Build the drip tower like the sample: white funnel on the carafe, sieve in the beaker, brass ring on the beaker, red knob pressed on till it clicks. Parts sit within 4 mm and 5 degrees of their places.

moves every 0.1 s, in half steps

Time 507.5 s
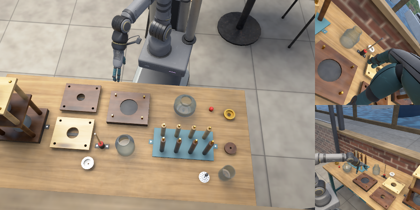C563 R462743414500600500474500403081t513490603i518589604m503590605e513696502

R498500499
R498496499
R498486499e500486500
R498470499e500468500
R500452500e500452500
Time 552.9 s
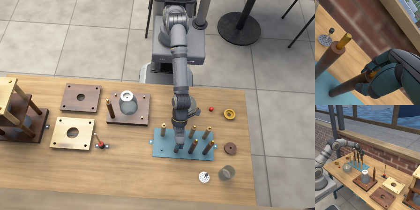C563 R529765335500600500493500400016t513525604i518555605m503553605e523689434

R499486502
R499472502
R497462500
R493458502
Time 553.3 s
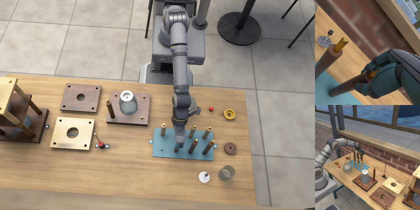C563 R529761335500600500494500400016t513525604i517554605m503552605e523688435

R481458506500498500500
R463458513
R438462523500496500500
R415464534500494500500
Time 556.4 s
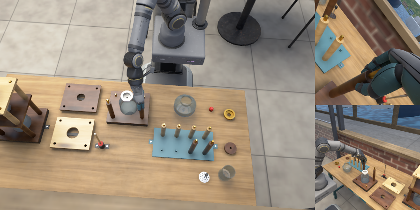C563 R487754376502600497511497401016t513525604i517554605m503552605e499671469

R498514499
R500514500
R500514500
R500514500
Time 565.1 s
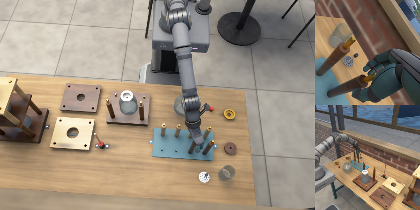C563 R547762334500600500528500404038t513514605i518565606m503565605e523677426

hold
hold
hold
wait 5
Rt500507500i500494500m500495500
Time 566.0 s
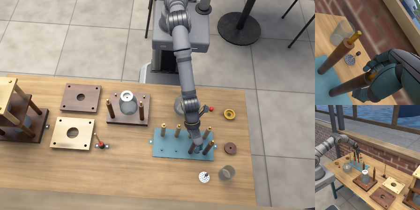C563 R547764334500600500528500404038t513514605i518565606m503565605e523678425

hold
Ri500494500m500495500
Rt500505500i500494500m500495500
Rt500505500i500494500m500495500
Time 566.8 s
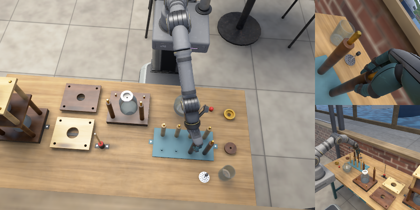C563 R547764334500600500528500404019t512522605i518554606m503553606e523678425

Rm500496500
Rt501510498i500493498m500499499
Rt501516496i499490498m501499498
Rt501514496
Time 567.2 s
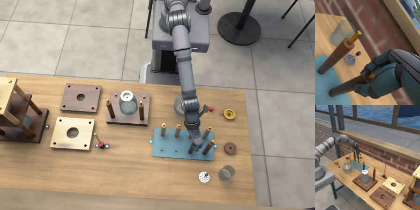C563 R547764334500600500528500404017t513523605i518553606m503552605e523678425

Rt501514496i499490497m500496498
R498490499
R498478499
R497464500
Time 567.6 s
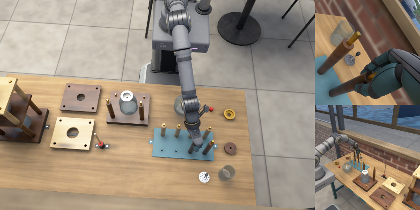C563 R547763334500600500528500404016t513524605i517553606m503552605e523677425

R496456502
R485450504500502500500
R471446506500506500500t501515496i500489497
R446442509500512500500t501517495i500488496
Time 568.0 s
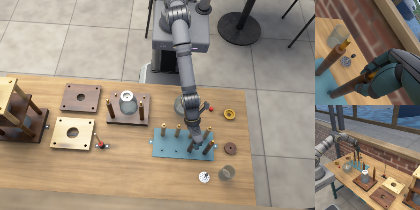C563 R545756334500600500527500404016t513524605i518553606m503552605e522673427

R418440516500516500500t501518494i499487495m501495498
R396438522500522500500
R381438529500524500500
R375438537500528500500
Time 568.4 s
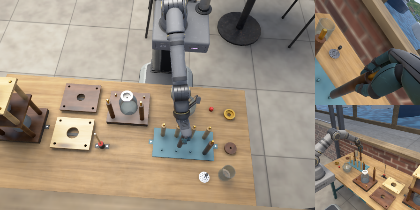C563 R531746338500600499517499401016t512524605i517552605m503552605e517664433

R373440543500530500500
R374442548500530500500
R377444555502532501500
R380446560503532500500
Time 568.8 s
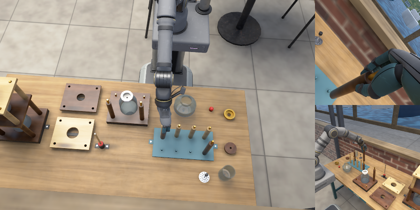C563 R511737345500600499500499400016t512524605i517552605m503552605e512655441

R383446567503532500500
R386448572500532500500
R387452578500532500500
R389456582500532500500
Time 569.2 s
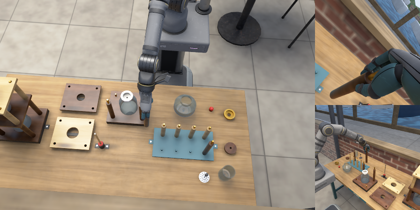C563 R492729356500600499482499402016t512524605i517552605m503552605e510648452

R389460585500532500500
R390466588502532501500t503515496i500489497m500496499
R392472592502532501500t503513497i500490497m500497499
R392482594503534500500
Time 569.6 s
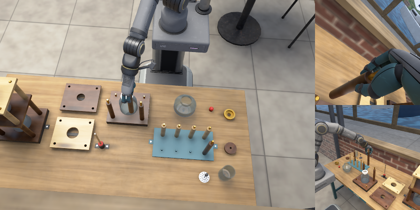C563 R474723371500600499465499406016t512524605i518552606m503552605e510643461

R396494597501536498500
R400512600500538500500
R410534600500540500500
R424560598502542501500
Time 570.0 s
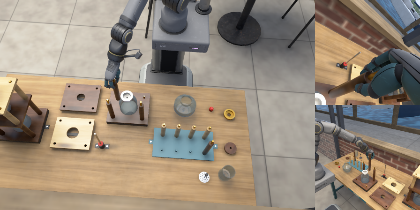C563 R458724387500600499447500415016t513523605i518552606m503552605e510640467

R442586591502542501500
R462602581502542501500t502514496
R481608573500538500500
R493600562500534500500t502516495i499488496m500496498
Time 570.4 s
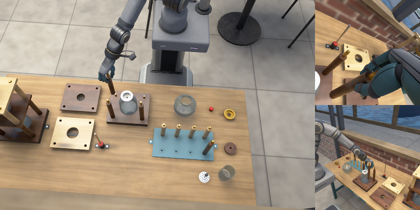C563 R451739401500600500428500430016t513524605i518552606m503552605e509642464

R501586553500528500500t502517495i499487495m501495498
R501562538502520501500t502515496i499488496m501496499
Rt501513497i499490497m500497499
R500514510m500497499
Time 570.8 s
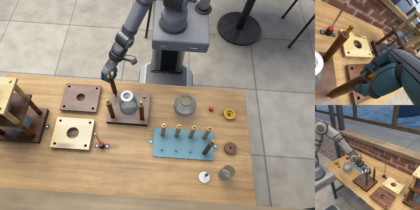C563 R451750408500600500420500440016t513523605i518552606m503552605e510644458

Rt502513496
hold
hold
hold
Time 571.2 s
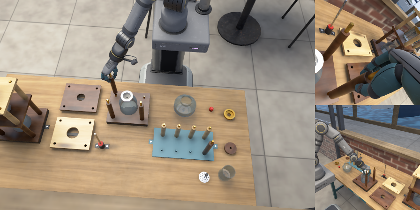C563 R451751408500600500420500441016t513523605i518552606m503552605e510644457

hold
R501502498497500500500
R501506498494500501500
R502510497493500500500
R502514497494500501500
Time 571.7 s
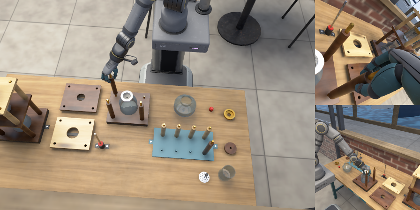C563 R451752408500600498420498441016t513523605i518552606m503552605e509645457

R501514498
R501514498
R500514500
R500516500
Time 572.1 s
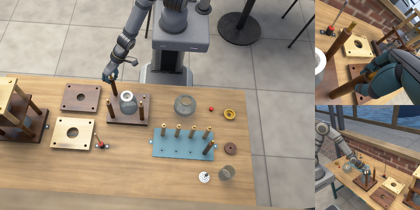C563 R451754408499600496420497441016t513523605i518552606m503552605e508646456

R500516500
R500514500
R500514500
R500514500
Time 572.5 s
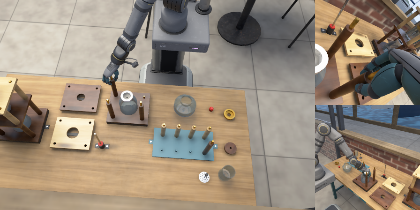C563 R451757408499600496420497441016t513523605i518552606m503552605e507647455

R498514499
R500514497
R500512500
hold
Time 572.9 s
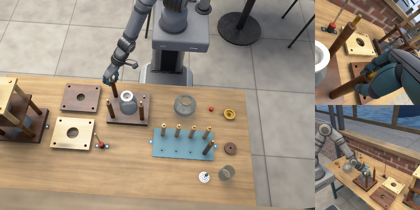C563 R451759408499600496420497441016t513523605i518552606m503552605e506648453

R500500500i499489496
Rt502514496i499488495
Ri499488496
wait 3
Rt502513497i499490496
Rt501506499i500495499m500499500
Rt500499500i500501500m500501500
hold
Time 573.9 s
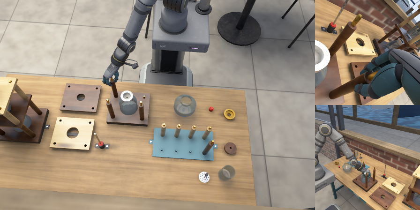C563 R451759408499600496420497441018t513522605i518553606m503552606e506648453

Rt500499500i500502500m500502500
Rt500498500i500502500m500503500
Rt500496500i500504500m500504500
Rt500494500i500507500m500507500
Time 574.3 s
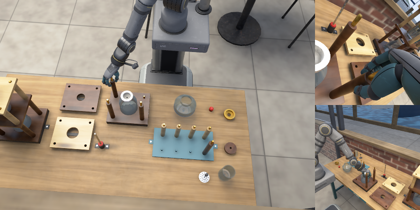C563 R451759408499600496420497441025t512519605i518556606m503556606e506648453

Rt500497500
hold
Rt500501500
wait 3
R500472500t500498500i499502500m500502500
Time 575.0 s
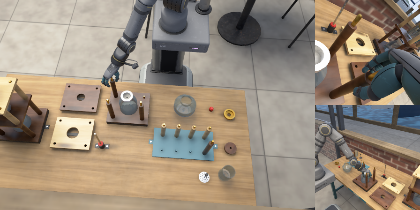C563 R451759408499600496420497441031t512517605i518562606m503561606e506648453

R500446500t500496500i499504500m500504500
R500422500
R502418497
R513426480500494500500
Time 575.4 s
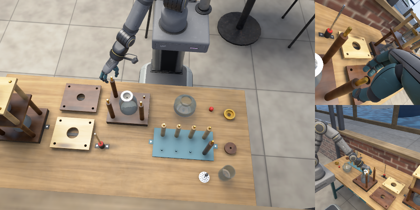C563 R451748408499600496420497441038t512514605i517565606m503565606e510643459

R527438458500488500500
R548458429500478500500
R569474407500472500500
R589488394500466500500
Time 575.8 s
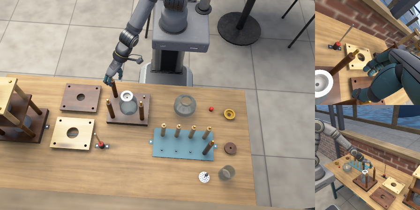C563 R459741397500600496427497431039t512514605i517565606m503565606e515641461

R602494394501464498500
R611496401501462498500
R618496408501462498500
R624494418500460500500
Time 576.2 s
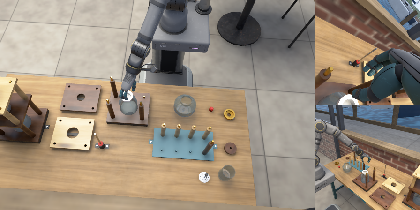C563 R477740381501600497443498418039t512514605i517565606m503565606e519643457

R628494426500462500500
R630494430500462500500
R631496431502462501500
R633496432502462501500
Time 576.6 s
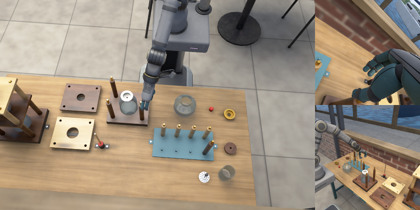C563 R498739369500600498462498408039t512514605i517565606m503565606e523644454

R631496431500460500500
R631498431500460500500
R630500430500462500500
R628502428500462500500
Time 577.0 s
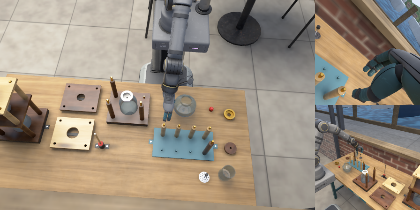C563 R519739358500600499483499402039t512514605i517565606m503565606e527647449

R628506428500462500500
R628508428500462500500
R628510428500462500500
R630512430500462500500
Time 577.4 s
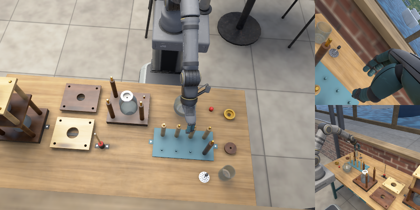C563 R540740346500600499504499400039t512514605i517565606m503565606e530654441

R627516433500462500500
R620522440500464500500
R607528447500470500500
R581538461498478499500
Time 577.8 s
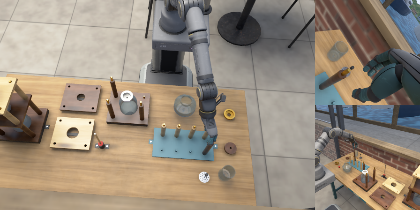C563 R559744336499600500523500403039t512514605i517565606m503565606e533665432

R555546473498484499500
R528554486
R510556493
R502558497
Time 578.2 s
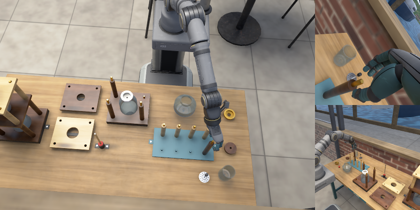C563 R565753333500600500528500404039t512514605i517565606m503565606e536674428

R500560500
R499560502
R497558500
R497540500
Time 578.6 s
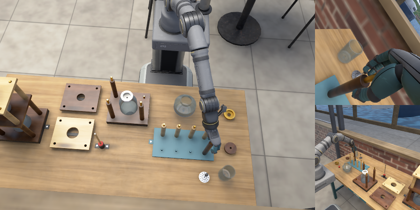C563 R565762333500600499528500404039t512514605i517565606m503565606e536679425

hold
hold
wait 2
Rt500507500i500493500m500494500
hold
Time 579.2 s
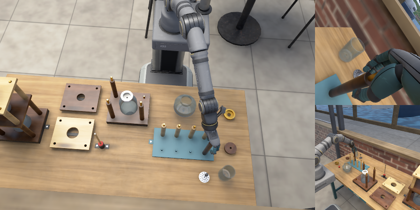C563 R565764333500600499528499404036t512515605i517564606m503564606e536681425

Rt500507500i500492500m500494500
Rt500506499i500492499m500494499
Rt500505500i500492500m500494500
Rt500505500i500493500m500494500
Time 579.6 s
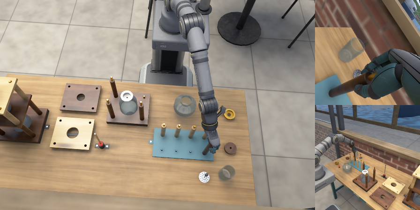C563 R565764333500600499528499404020t512522605i517554606m503556605e536681425

Rt500499500i500499500m500495500
Ri500500499m500494500
Rt501506498i500494498m500499499
Rt501513497i500490498m500499499
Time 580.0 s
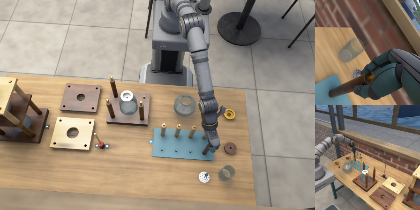C563 R565764333500600499528499404018t512521605i517552606m503551606e536681425

Rt501517496i500489497m501498498
Rt501515496
Rm500496498
Ri499489496
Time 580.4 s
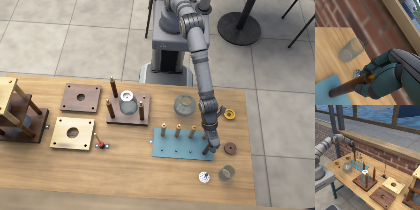C563 R565764333500600499528499404016t512523605i518551606m504552605e536681425

R500492500t502515496
R500478500t503515496
R498464499t503516496
R497454500
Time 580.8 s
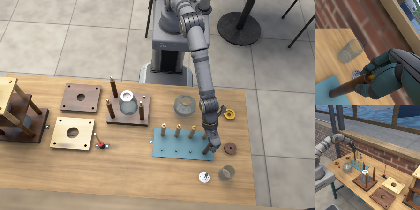C563 R565762333500600499528499404016t512523605i518551606m503552605e536680425

R493446502i499489496
R486434505500498500500t503518495i499487496m501495499
R472420511501494498500t503519494i498486495m501495498
R454406521503490500500
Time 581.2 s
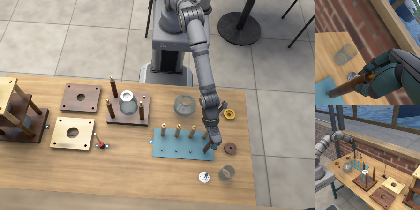C563 R563752334500600499529499404016t512524605i519551606m504552605e534674428

R434398531500486500500
R421394543500482500500
R411400553500480500500
R405406564503478500500
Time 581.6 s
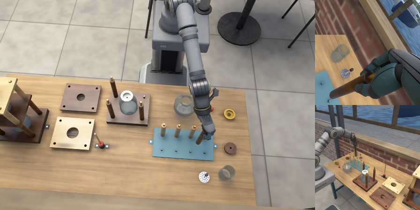C563 R552736340500600499537499407016t512523605i517551606m504552605e523661435

R402418572503476500500
R397434581503474500500
R392458584500476500500
R388486586500478500500
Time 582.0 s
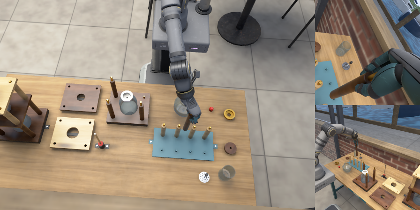C563 R536724352500600500549500413016t512523605i517551606m504552605e511651446

R386516582501482498500
R387542578503486500500
R391562576503488500500
R397572575
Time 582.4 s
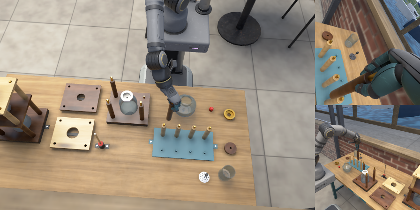C563 R518729365500600500557500418016t512523605i517551606m504552605e500649455

R403576580
R410572587500496500500
R417566598
R423558607
